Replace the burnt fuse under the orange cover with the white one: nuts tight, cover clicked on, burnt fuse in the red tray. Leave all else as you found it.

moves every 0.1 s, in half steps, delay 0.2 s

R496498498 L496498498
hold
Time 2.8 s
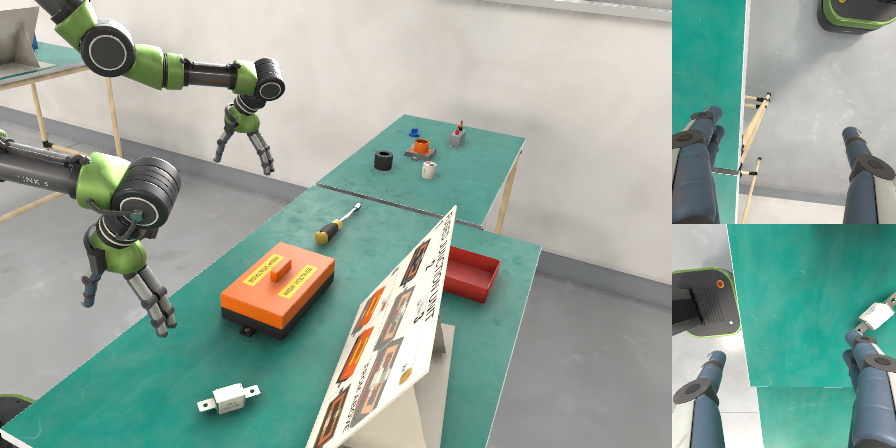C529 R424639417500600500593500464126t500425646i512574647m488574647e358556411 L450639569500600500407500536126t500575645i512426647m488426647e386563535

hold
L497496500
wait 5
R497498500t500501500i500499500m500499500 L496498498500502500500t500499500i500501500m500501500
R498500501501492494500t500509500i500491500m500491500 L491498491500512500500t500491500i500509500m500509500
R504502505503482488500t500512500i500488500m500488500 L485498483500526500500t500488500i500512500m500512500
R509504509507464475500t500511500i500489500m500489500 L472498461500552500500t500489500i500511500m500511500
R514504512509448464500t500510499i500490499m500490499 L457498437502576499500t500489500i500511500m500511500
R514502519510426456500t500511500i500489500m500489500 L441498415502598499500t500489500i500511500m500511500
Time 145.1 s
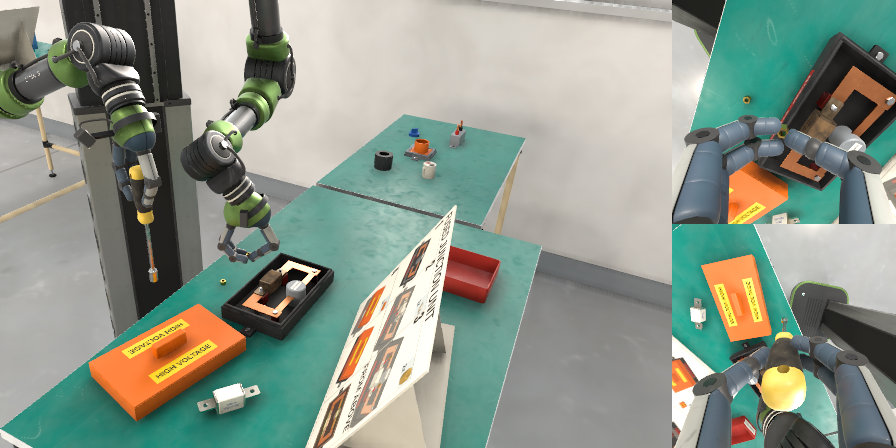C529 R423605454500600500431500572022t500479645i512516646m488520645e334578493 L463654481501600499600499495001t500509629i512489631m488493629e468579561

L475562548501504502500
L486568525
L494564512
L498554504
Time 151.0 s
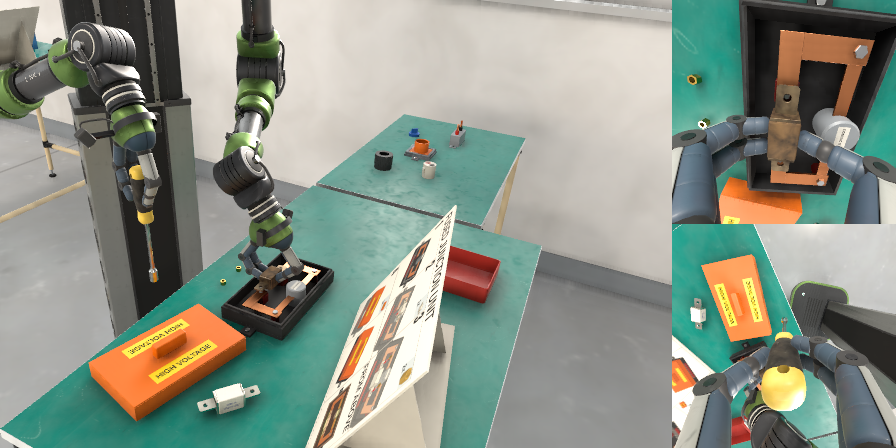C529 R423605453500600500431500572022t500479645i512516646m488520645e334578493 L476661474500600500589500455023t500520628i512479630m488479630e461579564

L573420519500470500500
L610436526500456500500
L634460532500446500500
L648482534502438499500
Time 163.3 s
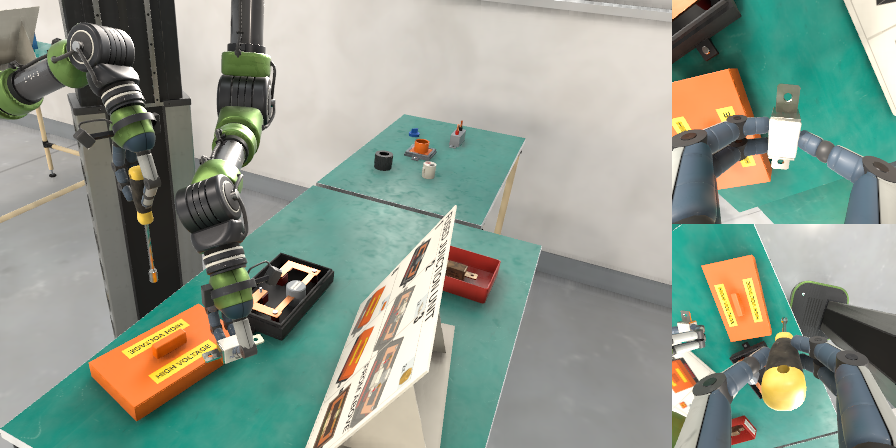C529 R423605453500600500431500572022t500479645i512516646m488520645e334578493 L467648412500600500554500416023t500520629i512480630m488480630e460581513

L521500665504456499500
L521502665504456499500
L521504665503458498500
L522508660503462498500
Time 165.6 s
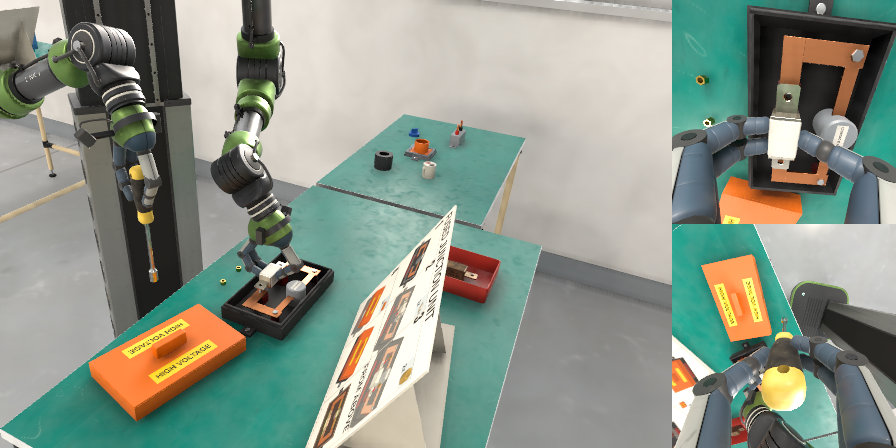C529 R423605453500600500431500572022t500479645i512516646m488520645e334578493 L476660475500600503590501456023t500520629i512480630m488480630e462579563

hold
L498504501
L498506501
L498510501
L500512500
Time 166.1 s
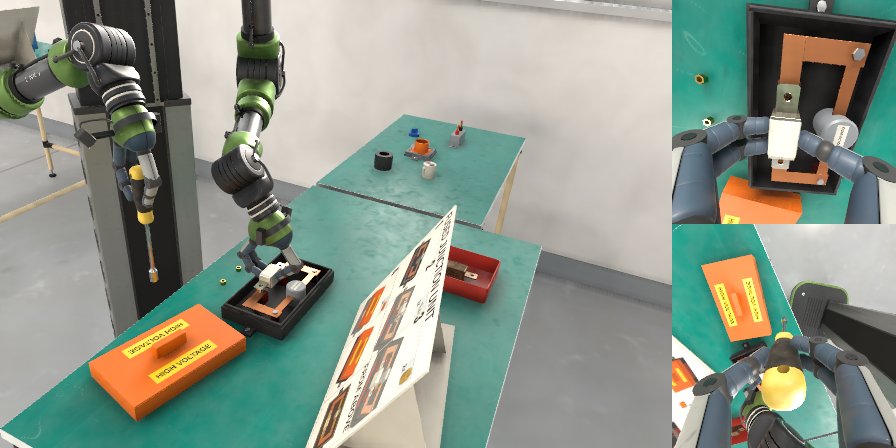C529 R423605453500600500431500572022t500479645i512516646m488520645e334578493 L476660474500600503590501456023t500520629i512480630m488480630e462579563

L500512500
L500512500
L498510501
hold
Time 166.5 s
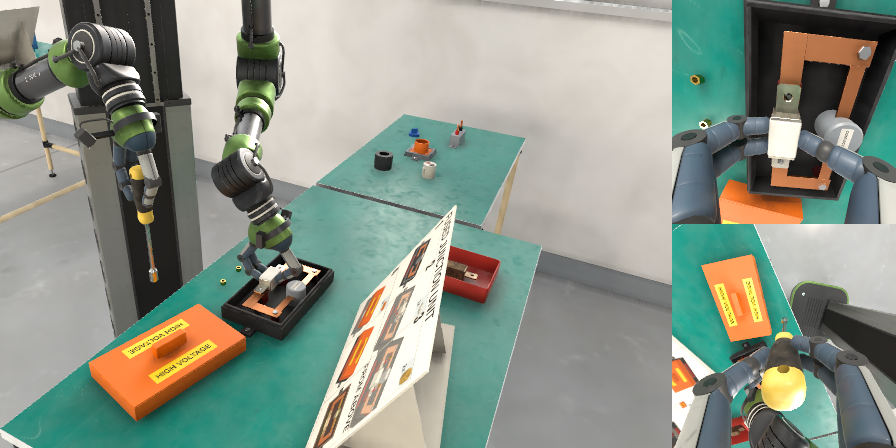C529 R423605453500600500431500572022t500479645i512516646m488520645e334578493 L476662474500600503590501456023t500520629i512480630m488480630e462579562

hold
hold
L500502500t500495498i500505498m500505498
Lt500498499i500502499m500502499
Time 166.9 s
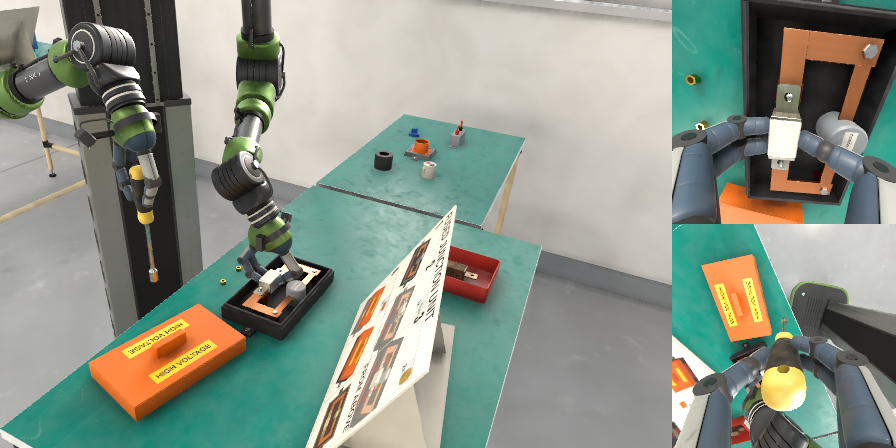C529 R423605453500600500431500572022t500479645i512516646m488520645e334578493 L476664474500600503590501456023t500520629i512480630m488480630e462579562

Lt500501500i500499500m500499500
Lt500502500i500498500m500498500
Lt500503500i500497500m500497500
Lt500504500i500496500m500496500
Lt500507500i500494500m500494500
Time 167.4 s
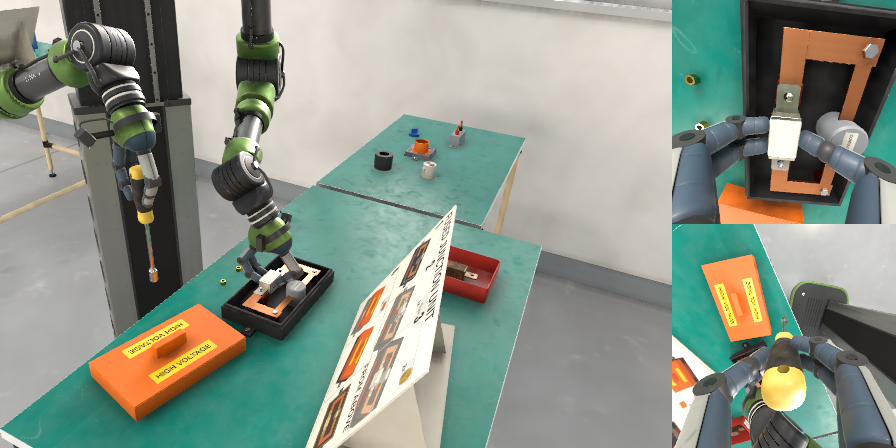C529 R423605454500600500431500572022t500479645i512516646m488520645e334578493 L476664474500600503590501456026t500522629i512479631m488478630e462579562

Lt500507500
Lt500507501
L501500502t500507501
L501498502t500506502
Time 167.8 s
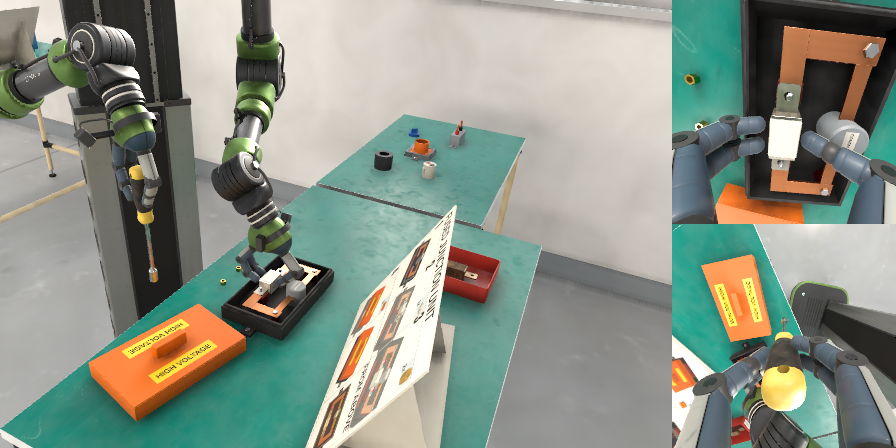C529 R423605453500600500431500572022t500479645i512516646m488520645e334578493 L476664474500600503590501456036t500526628i512473631m488473630e462579562

L503486500t500506502
L500470503t500499502i500504500m500504500
L484448519498492501500t500491501i500505500m500505500
L462436540498482501500t500489500i500505500
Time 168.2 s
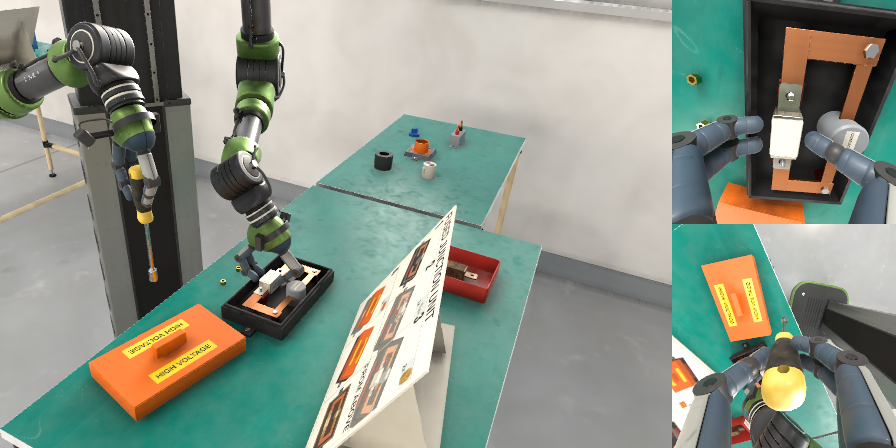C529 R423605454500600500431500572022t500479645i512516646m488520645e334578493 L475663474500600503590501456041t500530629i512472631m488472630e462579562

L432446569498468501500t500494499i500505500m500505500
L414472589497458500500t500496499i500505500m500505500
L414510592497456500500t500499499i500501500m500502500
L429540579497460500500t500496499i500501500
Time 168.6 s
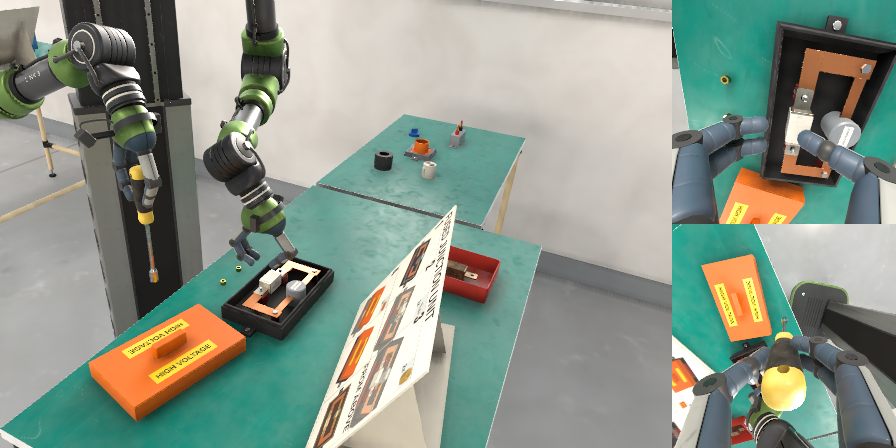C529 R423605453500600500431500572022t500479645i512516646m488520645e334578493 L470654479500600502593501464027t500521630i512477631m488477630e466577568

L453560551500468500500t500499500i500502500m500502500
L476564528500476500500t500498499i500503499
L488554511t500495497i500505498m500505498
L496538505t500501501i500501500m500501500
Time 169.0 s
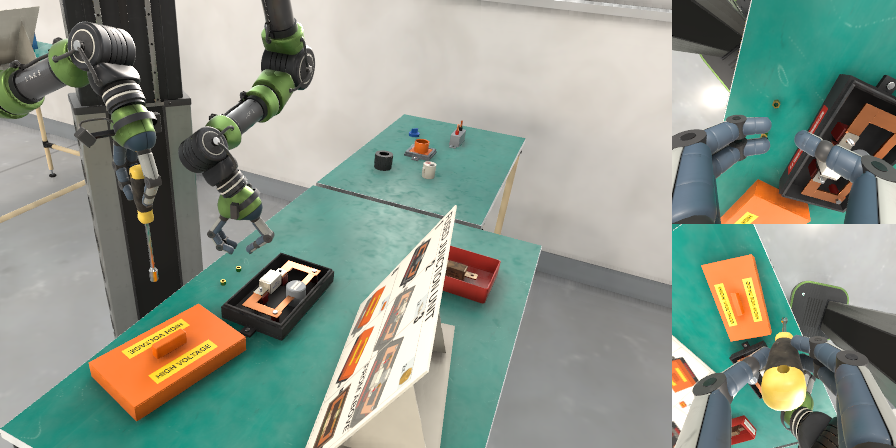C529 R423605454500600500431500572022t500479645i512516646m488520645e334578493 L458658493500600499599500486022t500519629i512480631m488480630e478576568

L497522502
hold
L498504501
hold
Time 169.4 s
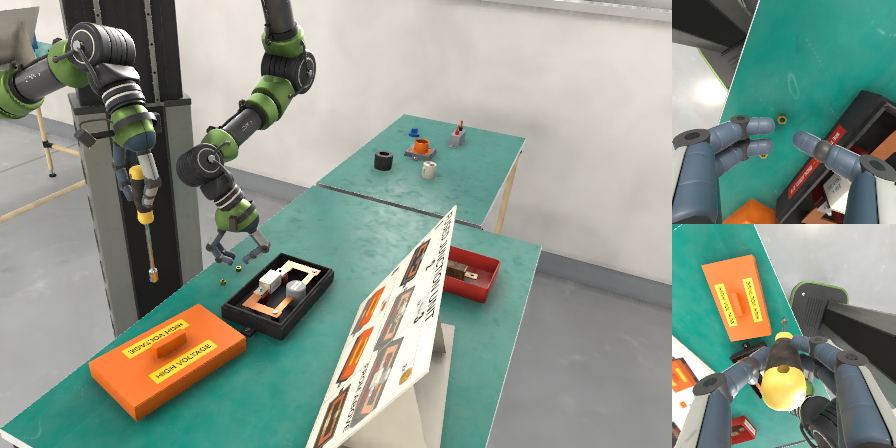C529 R423605453500600500431500572022t500479645i512516646m488520645e334578493 L457666494500600499600500492019t500518629i512483630m488482630e478577565

hold
hold
L497512500
L496526498
L497532500
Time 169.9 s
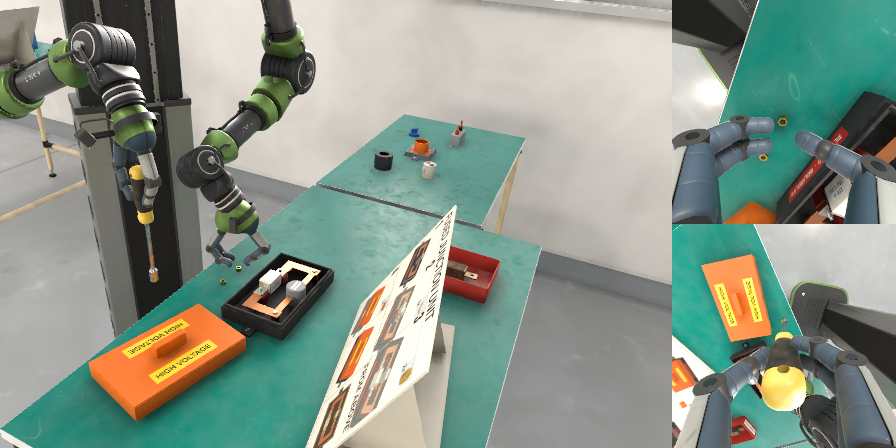C529 R423605453500600500431500572022t500479645i512516646m488520645e334578493 L457666494500600500600500492020t500519630i512482630m488482630e478577565

L497530500
L500520500
hold
hold
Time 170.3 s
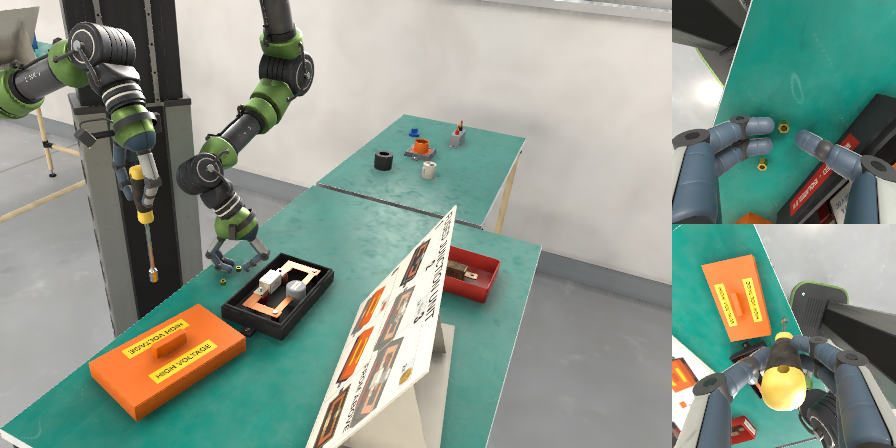C529 R423605454500600500431500572022t500479645i512516646m488520645e334578493 L456671494500600500600500492020t500519630i512482630m488482630e477578563

Lt500497500i500504500m500504500
L498504501501500502500t500496500i500505500
Lm500504500
Lt500496500i500505500m500504500
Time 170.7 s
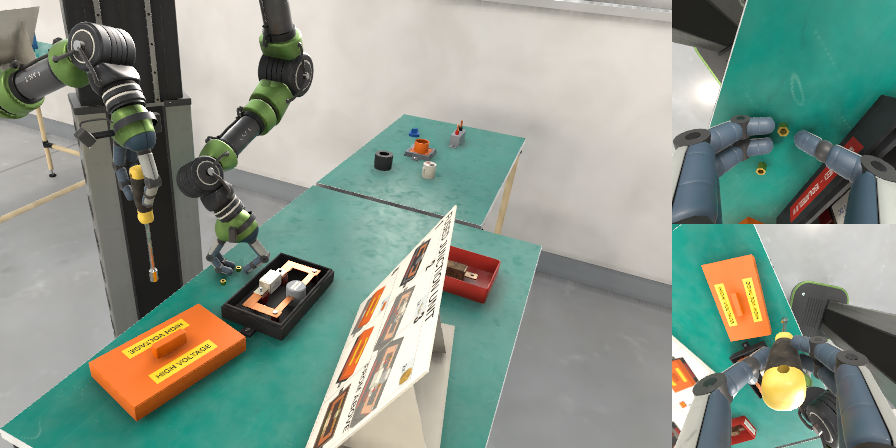C529 R423605454500600500431500572022t500479645i512516646m488520645e334578493 L457672494500600499600500492018t500518629i512484630m488483630e477578562

Lt500496501i500505500m500504500
Li500505500m500504500
Lt500496501i500505500m500504500
Li500505500m500504500
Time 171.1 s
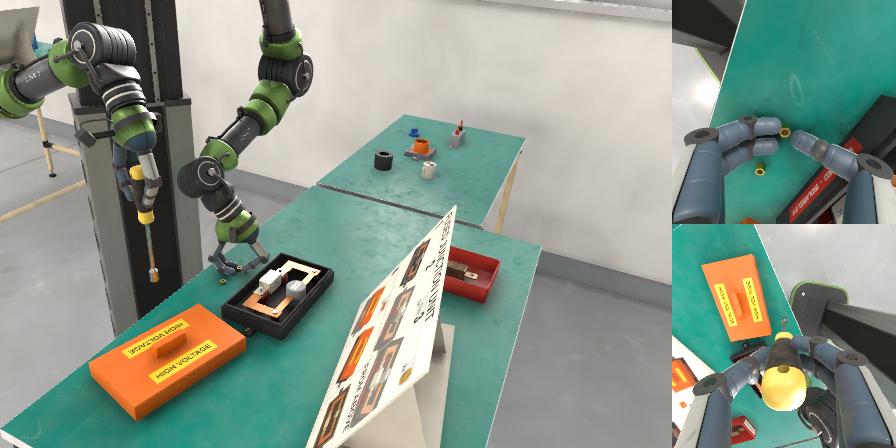C529 R423605454500600500431500572022t500479645i512516646m488520645e334578493 L457672494500600500600500492009t500515629i512490630m488488630e477578562

Lt500501500i500501500m500505500
Li500499499m500505500
Lt500499500i500502499m500499500
Lt500496499i500503498m500500499
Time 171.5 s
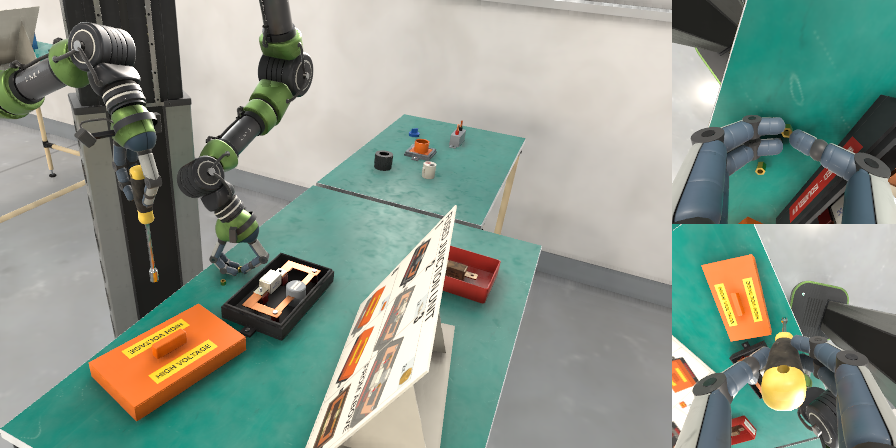C529 R423605454500600500431500572022t500479645i512516646m488520645e334578493 L457672494500600500600500492004t500514629i512492631m488493630e477578563

L498502501i500504499
Rt500528487i500478490m500478491 L498498501
L498494501
L498488501
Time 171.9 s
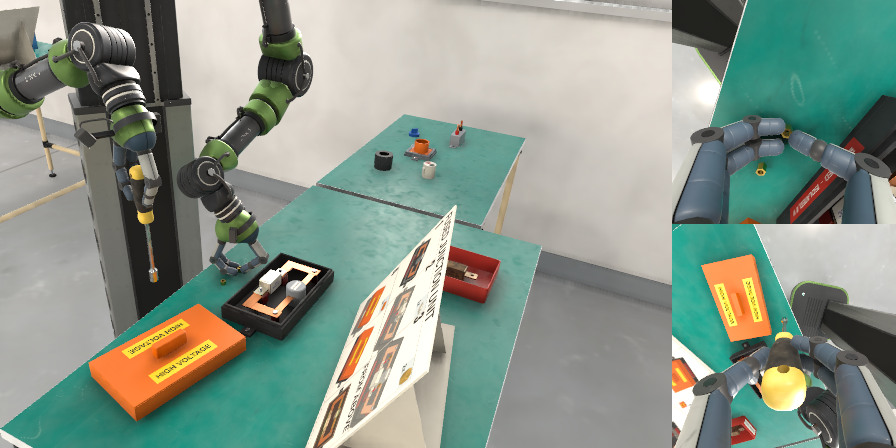C529 R423605454500600500431500572022t500479645i512516646m488520645e334578493 L456672494500600500600500492003t500513628i512492631m488493630e477578562

L500482500i500504498
L500482500
L500486500
hold
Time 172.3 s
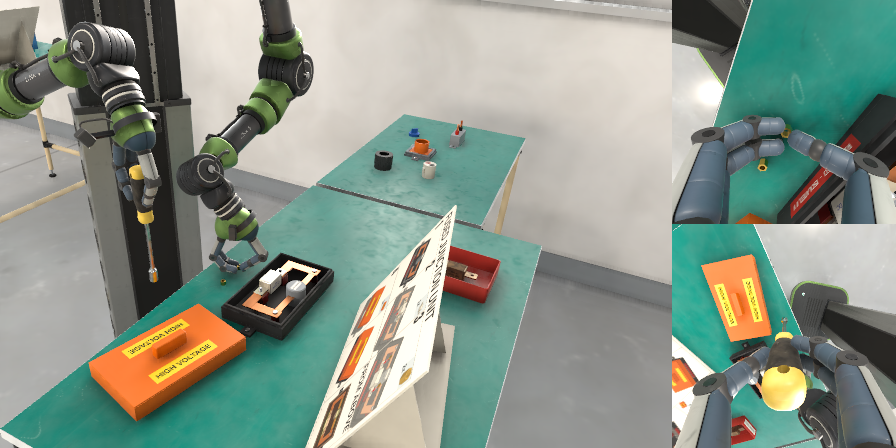C529 R423605453500600500431500572022t500479645i512516646m488520645e334578493 L456670494500600500600500492002t500512628i512492631m488494630e477578563

hold
hold
hold
L498484501
L500466497
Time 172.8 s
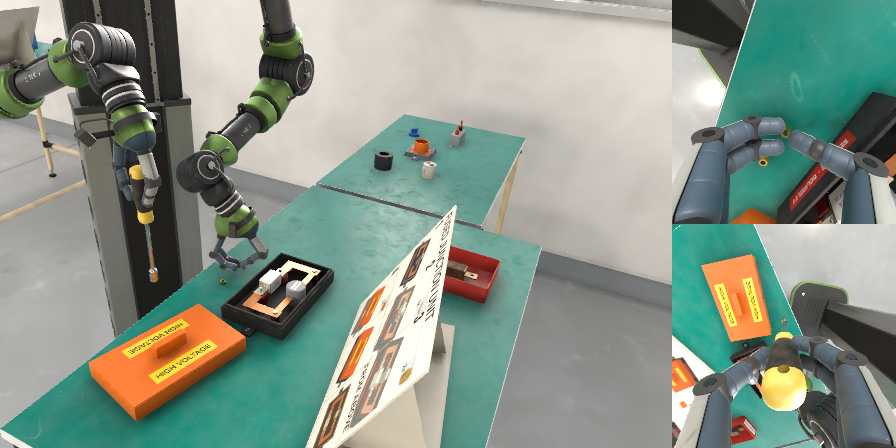C529 R423605453500600500431500572022t500479645i512516646m488520645e334578493 L456669494500600500600500492002t500512628i512492631m488494630e477577564

L507436485
L517416465
L536422430
L554446394
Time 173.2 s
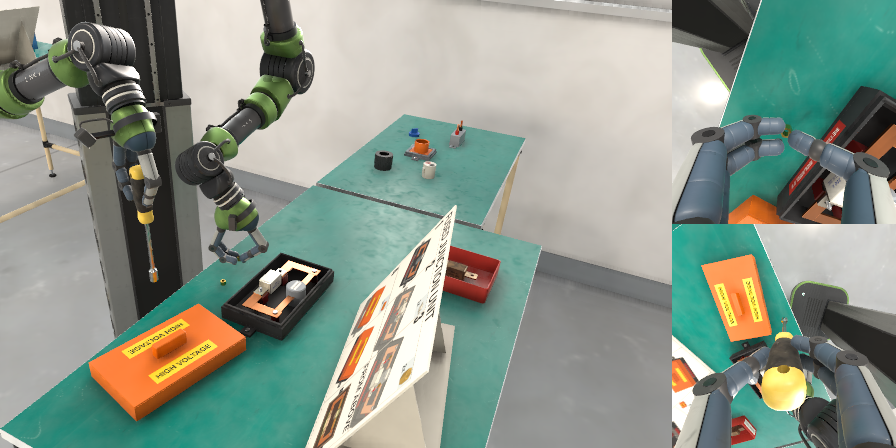C529 R423605453500600500431500572022t500479645i512516646m488520645e334578493 L457662492499600500600501491002t500512628i512492631m488494629e477577565

L564476377
L562498381
L551518404
L537534431
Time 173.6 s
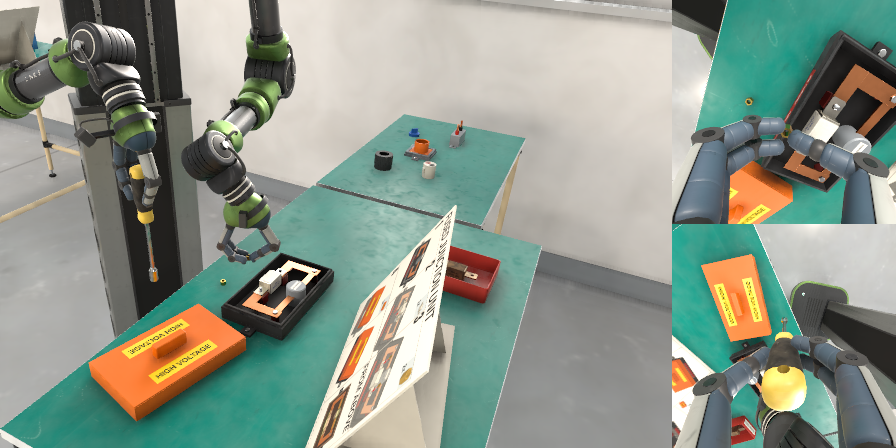C529 R423605454500600500431500572022t500479645i512516646m488520645e334578493 L465654476499600500600501492002t500512628i512492631m488494629e468579561

L522536462
L510530483
L502518496
L500510500
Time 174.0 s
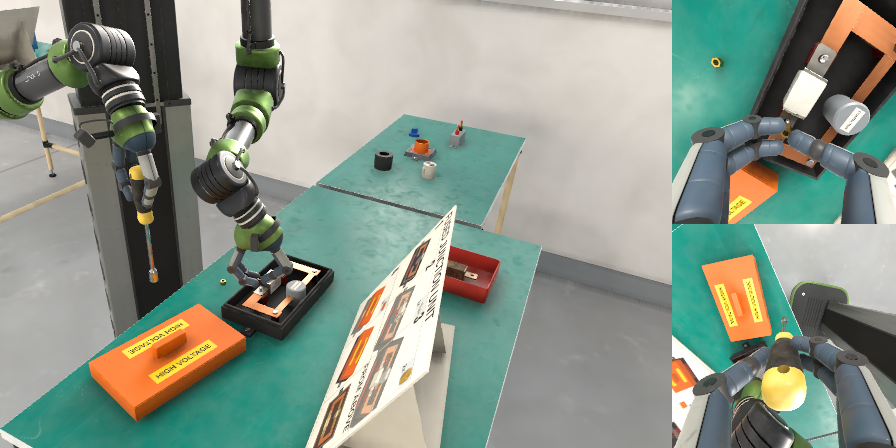C529 R423605453500600500431500572022t500479645i512516646m488520645e334578493 L471659465499600501600501492002t500512628i512492631m488494629e463582550

L498504501499500498500t500498500i500505497
hold
hold
hold
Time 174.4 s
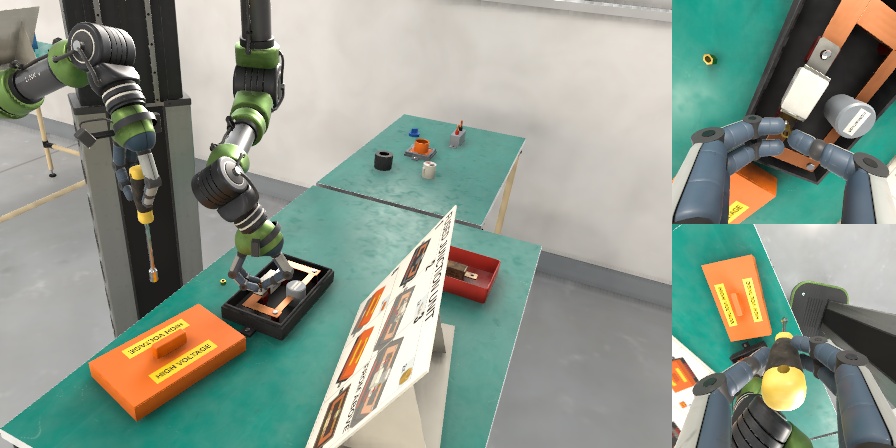C529 R423605453500600500431500572022t500479645i512516646m488520645e334578493 L471660465500600500600500492002t500513629i512492631m488494629e462582549

L500500503
L500502503
L500504503
L500506503
L501506502
L501508502
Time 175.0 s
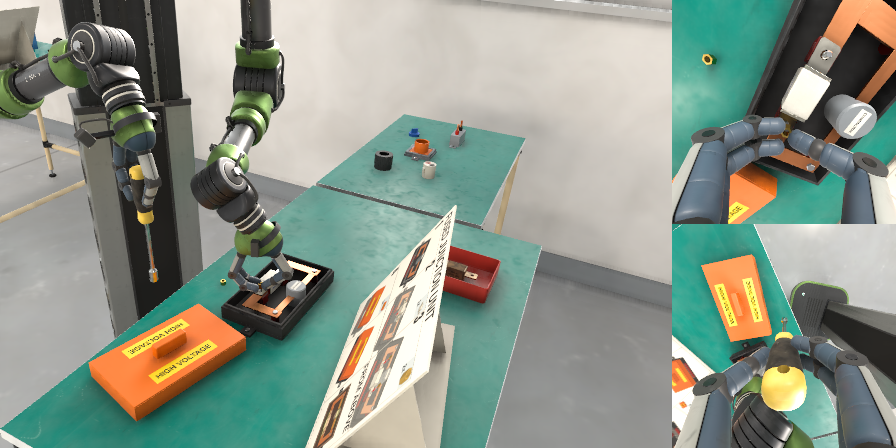C529 R423605453500600500431500572022t500479645i512516646m488520645e334578493 L471661465500600500600500492002t500513629i512492631m488494629e463582549

hold
L500504500i500504498
Lt500499500i500501499
Lt500501500i500499500m500499500
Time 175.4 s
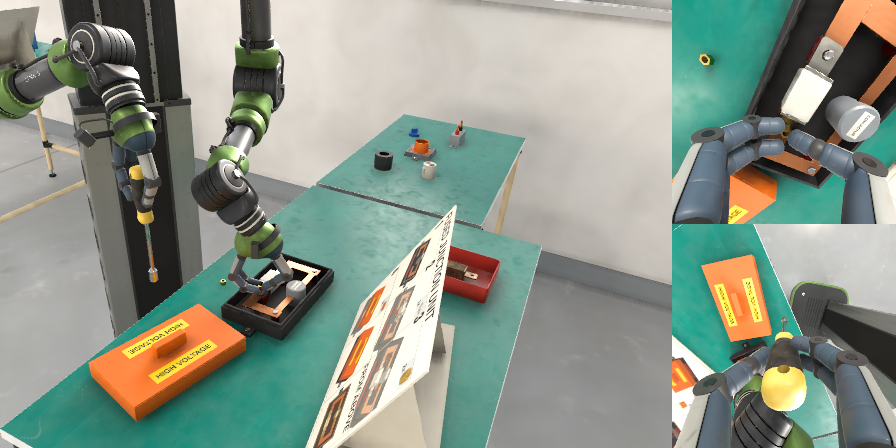C529 R423605453500600500431500572022t500479645i512516646m488520645e334578493 L471662465500600500600500492002t500512629i512492631m488494629e462582549

Lt500503500i500498500m500497500
Lt500504500i500497500m500496500
Lt500505500i500496500m500495500
Lt500505500i500491500m500491501
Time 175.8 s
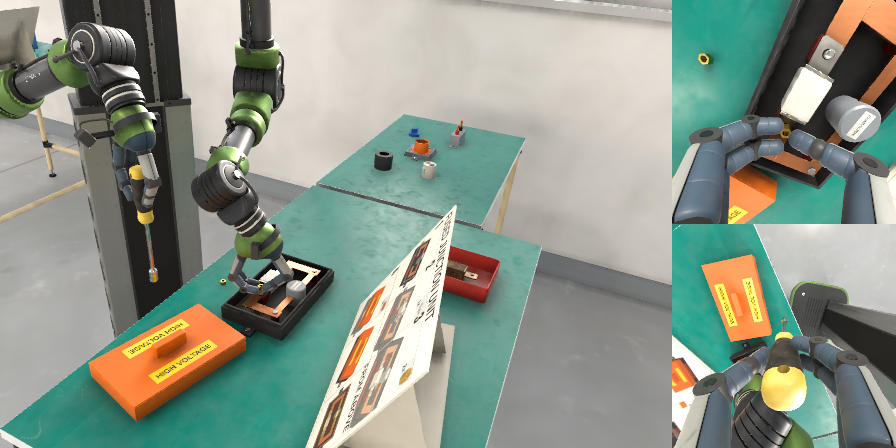C529 R423605453500600500431500572022t500479645i512516646m488520645e334578493 L471662465500600500600500492005t500514629i512491631m488493629e462582548

Lt500502500i500493499
Lt500501500
hold
hold
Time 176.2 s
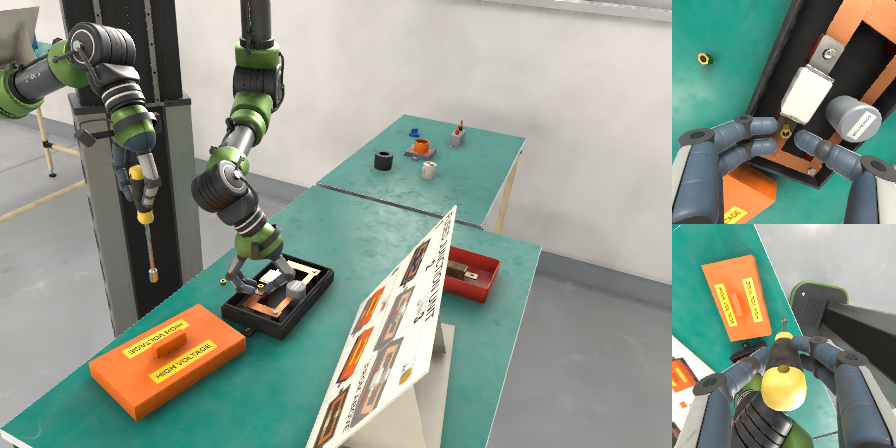C529 R423605453500600500431500572022t500479645i512516646m488520645e334578493 L471662465500600500600500492018t500519629i512484631m488485630e462582548

hold
L500486503t500501500m500499500
L496468505500502500500
L478450521500518500500
L454442543500540500500
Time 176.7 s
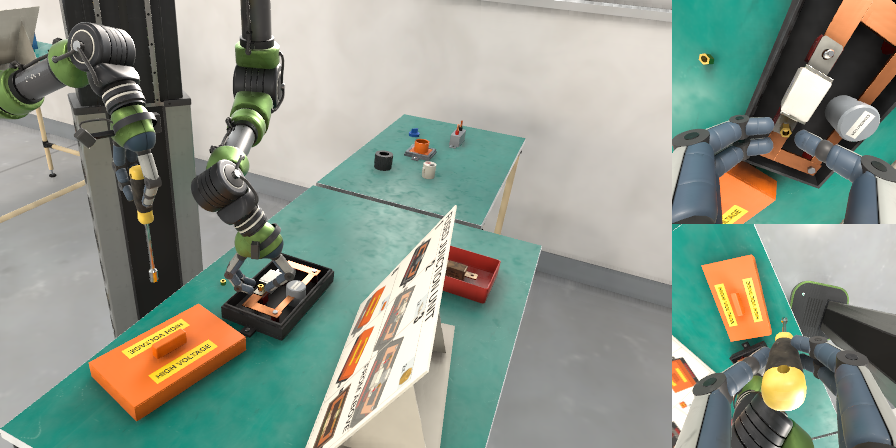C529 R423605453500600500431500572022t500479645i512516646m488520645e334578493 L471661465500600500600500492020t500519629i512482630m488482631e463582549

L428456567500566500500
L412480583500584500500
L414512582500588500500
L427540570500580503500
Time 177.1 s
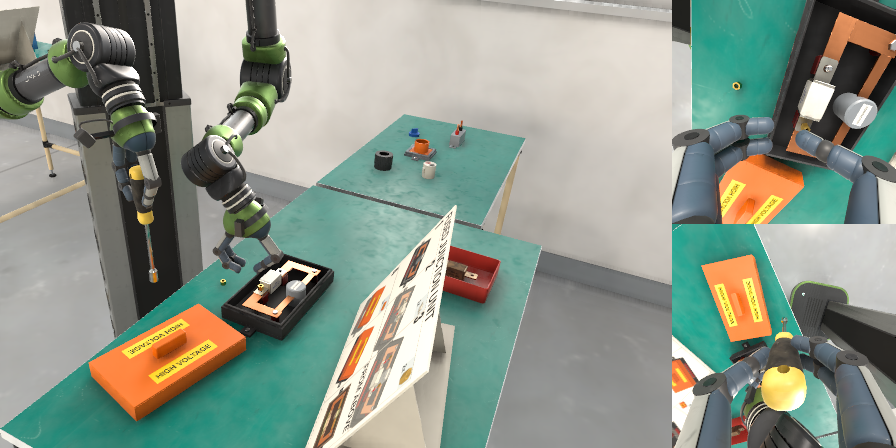C529 R423605453500600500431500572022t500479645i512516646m488520645e334578493 L463653472501600500595500468021t500520629i512482630m488482631e466580557

L451558545500564503500
L472566526500546503500
L487556509501528502500
L495540504501514502500
